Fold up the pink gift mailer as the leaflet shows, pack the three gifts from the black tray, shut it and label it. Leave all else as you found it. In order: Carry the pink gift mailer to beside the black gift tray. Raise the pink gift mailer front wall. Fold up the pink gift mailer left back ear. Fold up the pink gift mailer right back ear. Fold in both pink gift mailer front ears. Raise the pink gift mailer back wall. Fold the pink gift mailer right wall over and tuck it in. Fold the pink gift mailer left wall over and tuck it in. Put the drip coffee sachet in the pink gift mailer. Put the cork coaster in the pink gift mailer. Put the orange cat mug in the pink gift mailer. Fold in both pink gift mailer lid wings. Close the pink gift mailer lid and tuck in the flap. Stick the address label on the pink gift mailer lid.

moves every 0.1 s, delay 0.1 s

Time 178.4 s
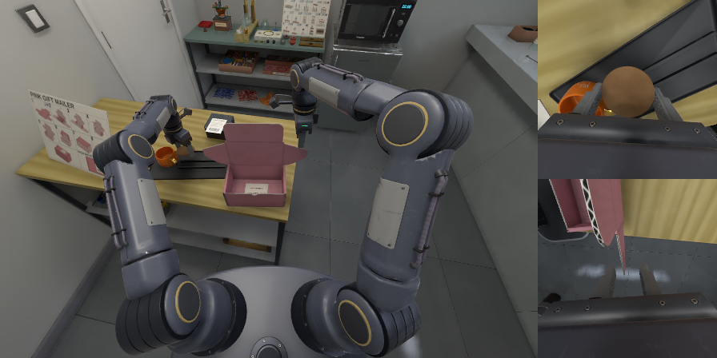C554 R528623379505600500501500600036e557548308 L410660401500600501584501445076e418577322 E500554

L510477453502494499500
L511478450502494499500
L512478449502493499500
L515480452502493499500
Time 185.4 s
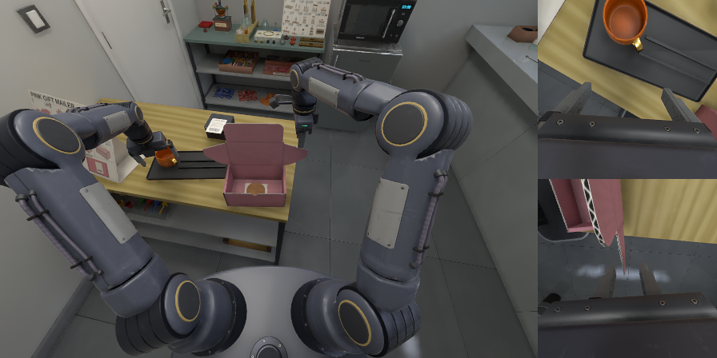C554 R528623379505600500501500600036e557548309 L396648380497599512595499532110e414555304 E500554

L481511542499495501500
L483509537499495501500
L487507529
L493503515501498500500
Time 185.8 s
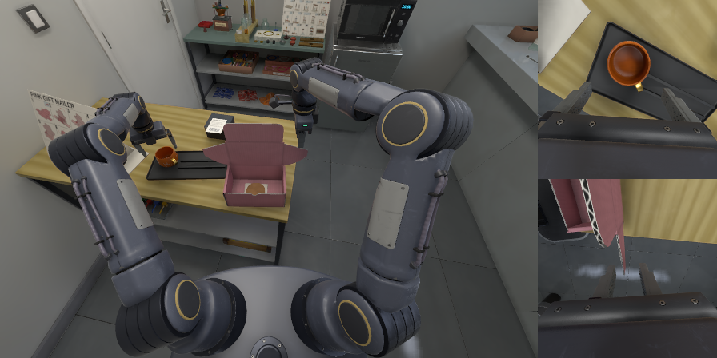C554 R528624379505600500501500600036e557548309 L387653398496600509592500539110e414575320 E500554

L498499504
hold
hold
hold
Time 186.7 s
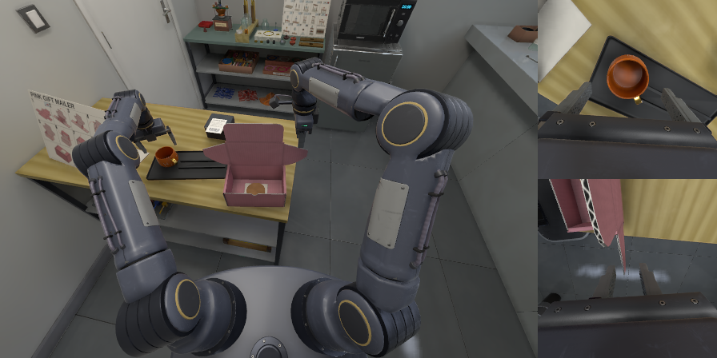C554 R528623379505600500501500600036e557548309 L386654402496599509591500541110e414581323 E500554

hold
L500514499
L499529500
L499532501
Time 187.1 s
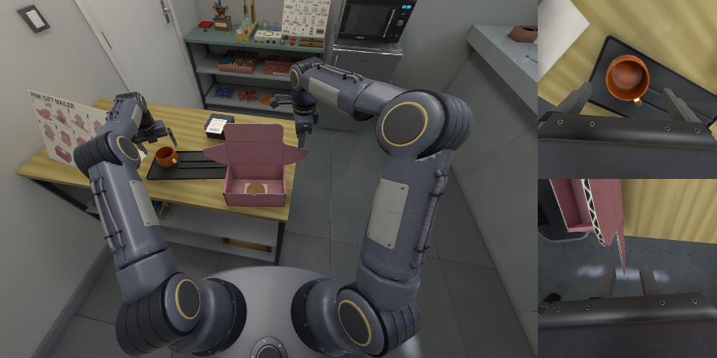C554 R528623379505600500501500600036e557548309 L386661402496599509591500541110e414584324 E500554

L499524501
L500521500
L501521500
L501513500
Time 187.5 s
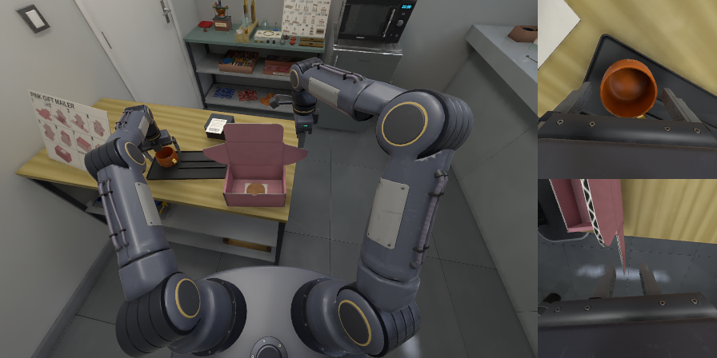C554 R528623379505600500501500600036e557548309 L385670403496599509591500541110e413589326 E500554

hold
hold
L501498498500500500495
hold
hold
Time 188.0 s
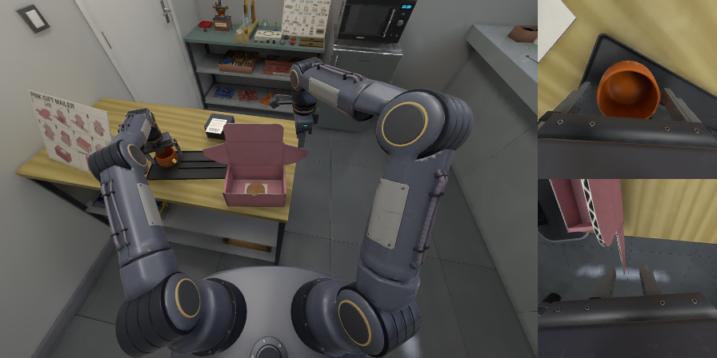C554 R528623379505600500501500600036e557548309 L385672403496599509591500541110e413591326 E500554

hold
L500498499500500500495
hold
L501499499500500500495
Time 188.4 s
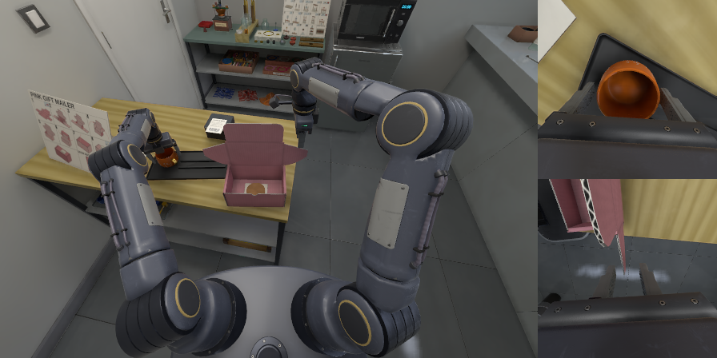C554 R528623379505600500501500600036e557548309 L385672403496599509591500541100e413591326 E500554

hold
L501499499500500501495
hold
L501499498500500500495
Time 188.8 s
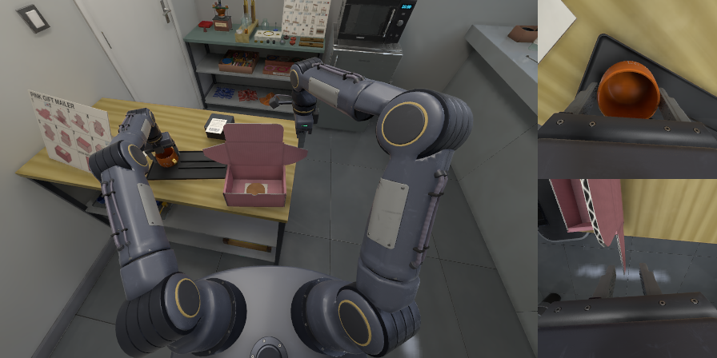C554 R528623379505600500501500600036e557548309 L385672403495599509591501541090e413591327 E500554

hold
L501499498500500500495
hold
L501496499
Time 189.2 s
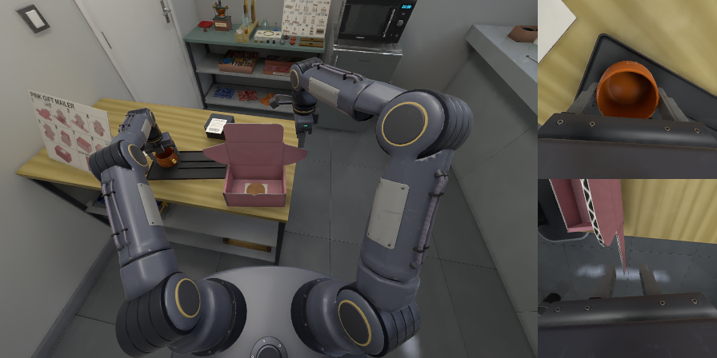C554 R528623379505600500501500600036e557548309 L385672403495599509591501541086e413591327 E500554

L501483499
L501469498
L504463494
L507466487
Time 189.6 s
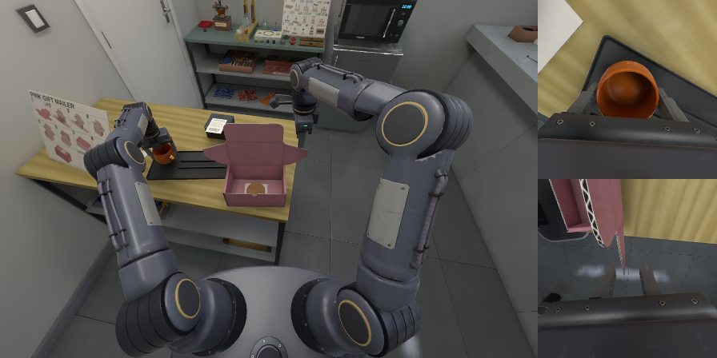C554 R528623379505600500501500600036e557548309 L386662402495599509591500541086e414585324 E500554

L513471475
L519475464e499450470
L524476457500501500500
L524479455
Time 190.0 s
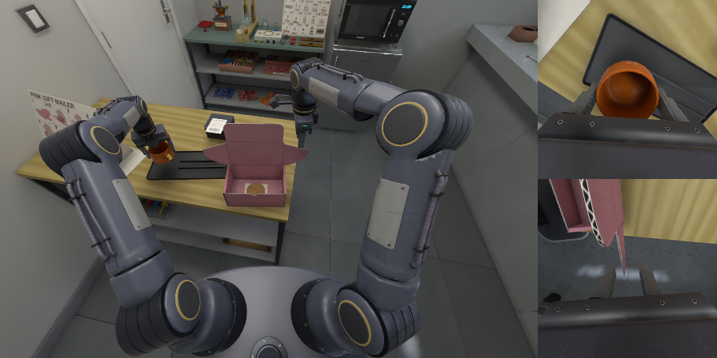C554 R528623379505600500501500600036e557548309 L393652389495599510591501540086e414564312 E500554

L524480454
L525480455
L528482457
L532485462
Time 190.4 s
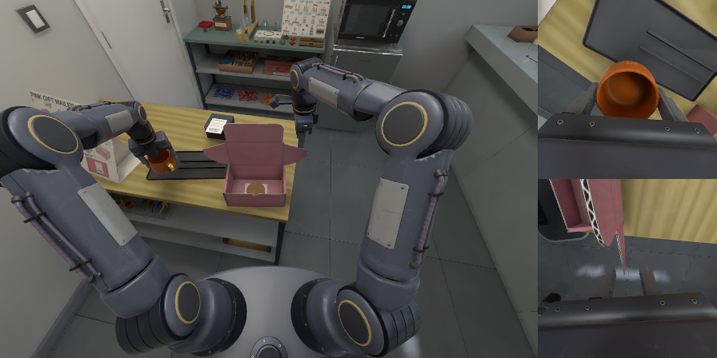C554 R528624379505600500501500600036e557548309 L402645372495599510592501540086e416551300 E500554

L540488471
L547492479
L552495483500501500500
L552495485
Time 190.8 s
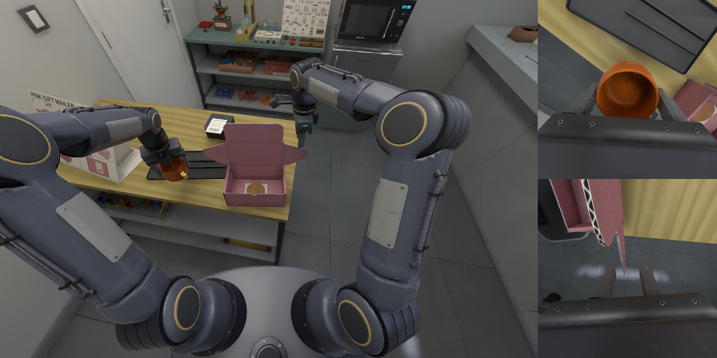C554 R528624379505600500501500600036e557548309 L422641360495599510592501540086e423540287 E500554

L553495485
L552496487
L553497491
L554499496
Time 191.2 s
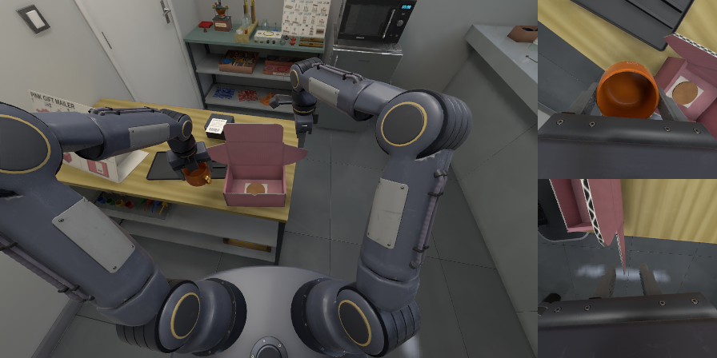C554 R528624379505600500501500600036e557548309 L445639355495599510592501540086e429538286 E500554

L554501502
L555502506
L554502508
L553502507500501499500
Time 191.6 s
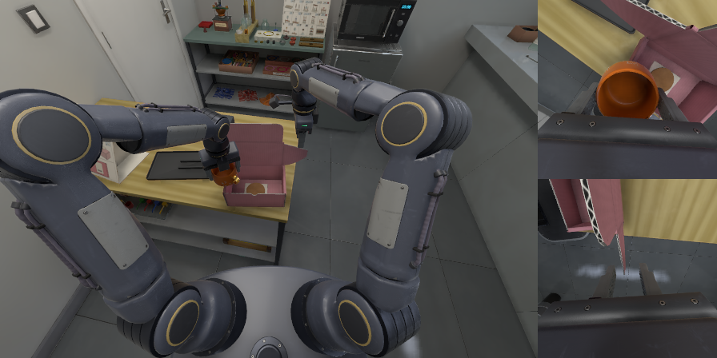C554 R528624379505600500501500600036e557548309 L465640357495599509592501540086e436539292 E500554

L553501507
L550501507
L531501504
L510500500
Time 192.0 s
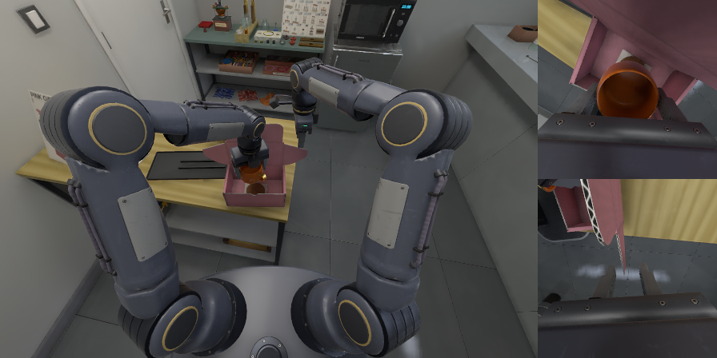C554 R528624379505600500501500600036e557548309 L487641360496599509592501539086e448542300 E500554

hold
hold
hold
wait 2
L498499499
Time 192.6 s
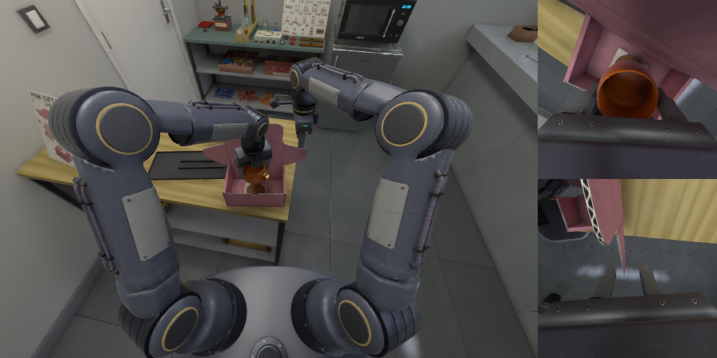C554 R528624379505600500501500600036e557548309 L488642360496599509592500539086e450542301 E500554

hold
hold
hold
L500515503
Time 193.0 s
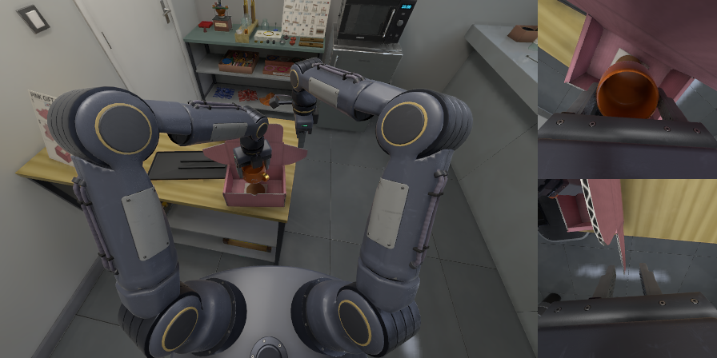C554 R528624379505600500501500600036e557548309 L487642360496599509592500539086e449542301 E500554

L500532506e506515520
L500536505
L500532501
L500529498
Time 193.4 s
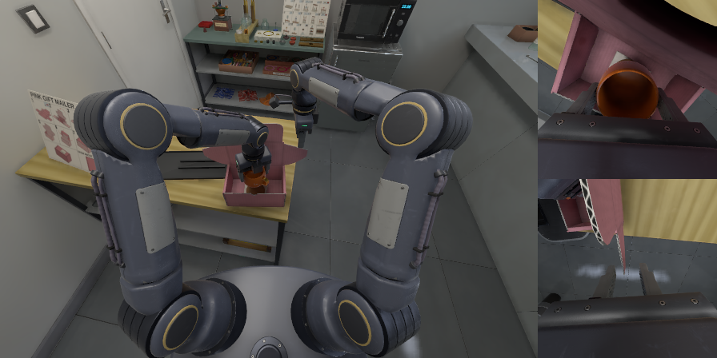C554 R528624379505600500501500600036e557548309 L487653362496600509592500539086e452547307 E500554

L500528498
L500522499
L500516499
L500513499
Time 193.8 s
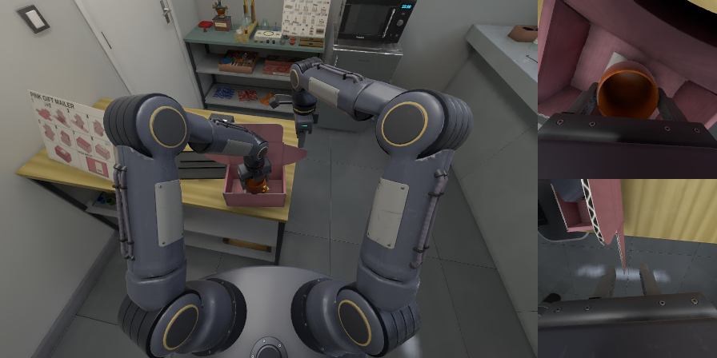C554 R528623379505600500501500600036e557548309 L487665362496599509592500539086e455552312 E500554

L500512499500500500514
hold
L499501499
hold
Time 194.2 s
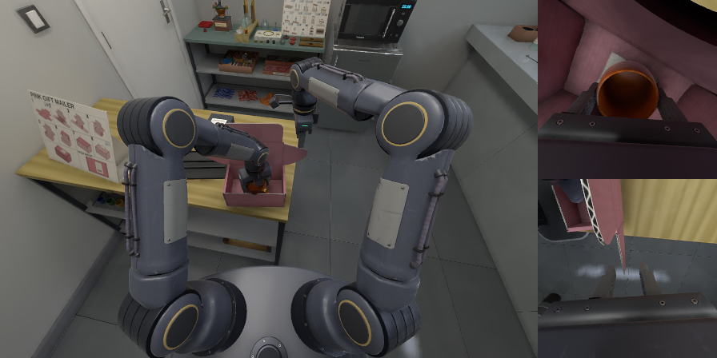C554 R528623379505600500501500600036e557548309 L488670362496599509592500539086e457554315 E500554

hold
hold
L500496499
L500478499
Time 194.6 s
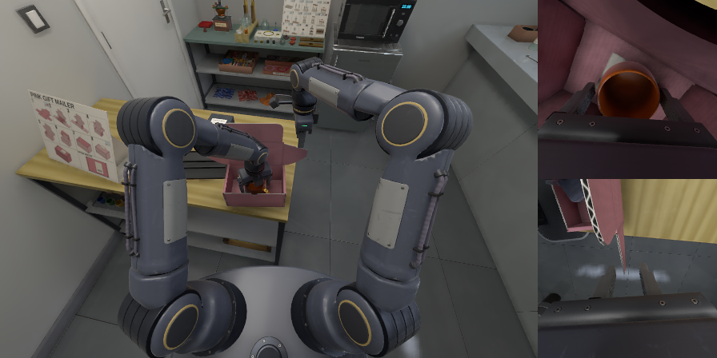C554 R528623379505600500501500600036e557548309 L487670362496599509592500539100e457554315 E500554

L500459498
L500450497
L498450497500501500495
L491453497500504501500
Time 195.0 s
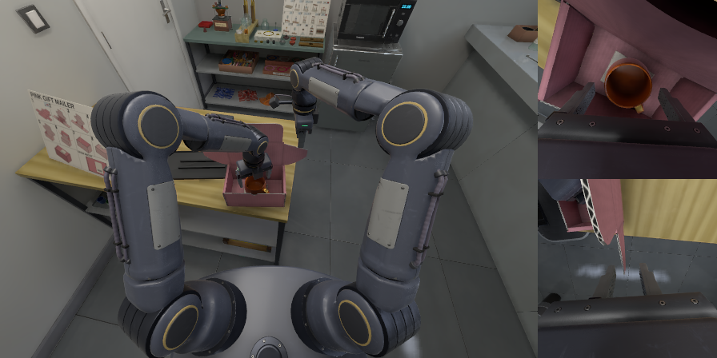C554 R528623379505600500501500600036e557548309 L487656362496599509592500539100e453548308 E500554

L482459496499509501500
L471465495498516501500
L461469494498523501495
L455472493498526501500
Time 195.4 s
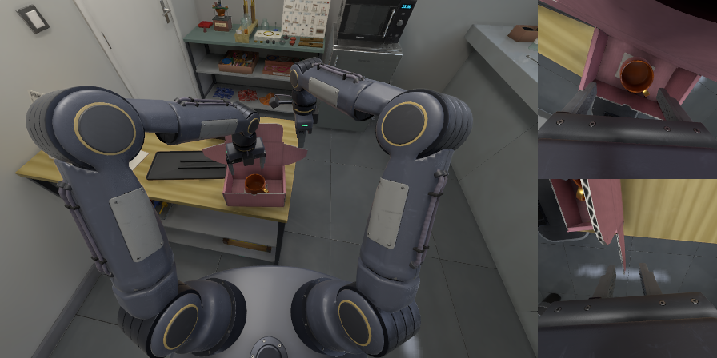C554 R528623379505600500501500600036e557548309 L478636360496600509598502521091e440540296 E500554

L454473494498527501495
L461478498497527502500
L469484503497527502495
L479490505497528502500
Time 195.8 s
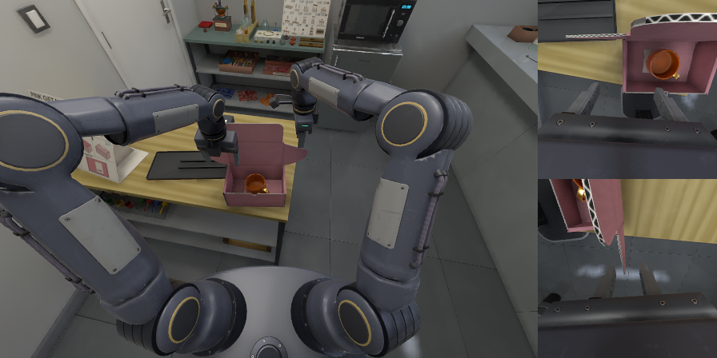C554 R528623379505600500501500600036e557548309 L462626359498600507599503486086e431538289 E500554

L486493505498529502495
L490495505498529502500
L491496505498528502495
L491497506497528502500
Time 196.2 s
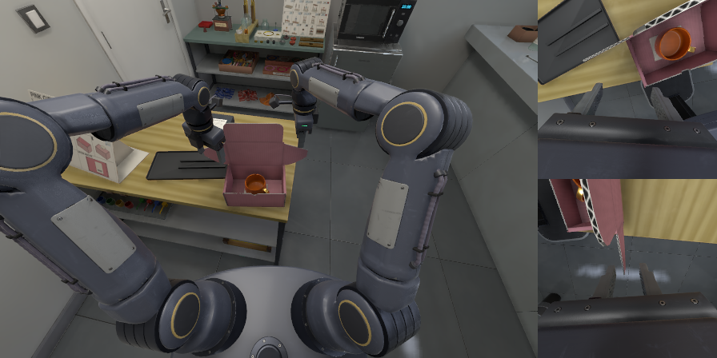C554 R528623379505600500501500600036e557548309 L454623362498600504581504442071e427540290 E500554

L491496507497529501495
L491497507498529501500
L492497507498529501495
L493497507498529502500e494508511
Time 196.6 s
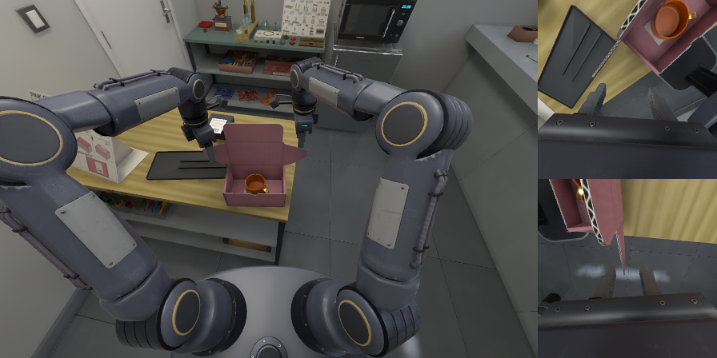C554 R528623379505600500501500600036e557548309 L450622365497600501550502413061e425543294 E500554

L494498507498529502495
L494499507498528501500
L496500510498526501495
L501506524499517501500
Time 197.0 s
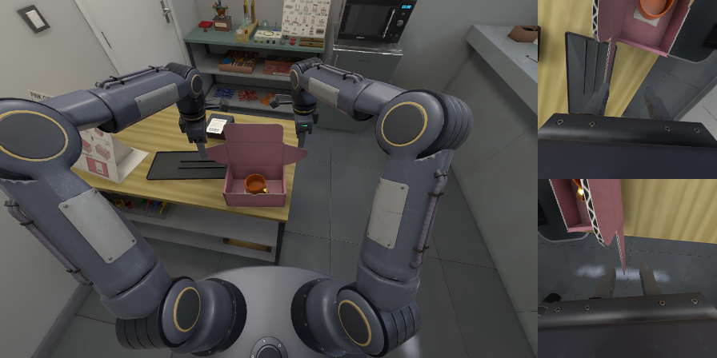C554 R528624379505600500501500600036e557548309 L447621368495600499513500401056e423545296 E500554

L505510535500506501495
L505508526500501501500
L502502508500500500495
hold
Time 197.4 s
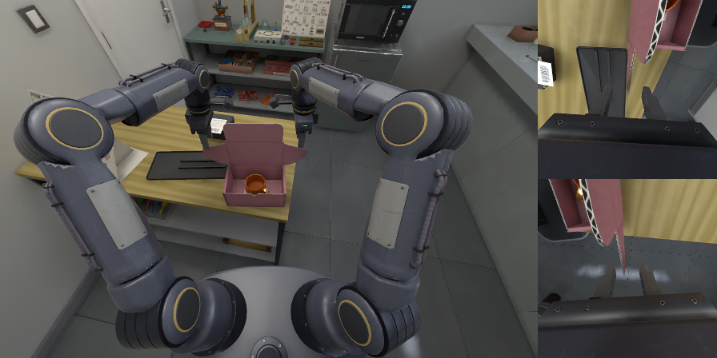C554 R528624379505600500501500600036e557548309 L448625379494600498498498400046e426552307 E500554

L500499498501500500495
L501500499
R500502499 L501502498
R500515495503500500500 L500512494503499500500
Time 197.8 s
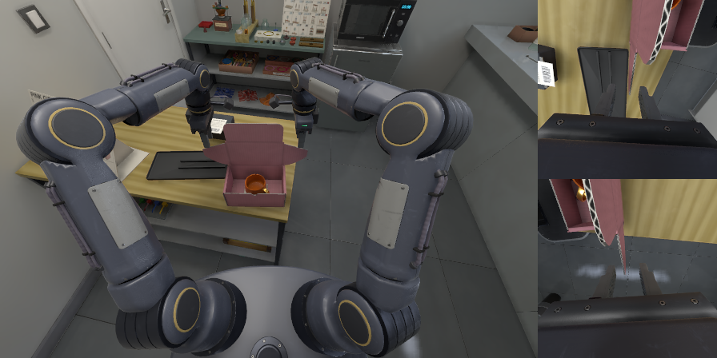C554 R528624379505600500501500600036e557548309 L448625380494600499498499400036e426552307 E500554

R501526491505500500497 L499522491505499500497
R501523492504501500500 L499521493504499500500
R501512497 L500512498502500500497
R501506500 L500505500500500500500
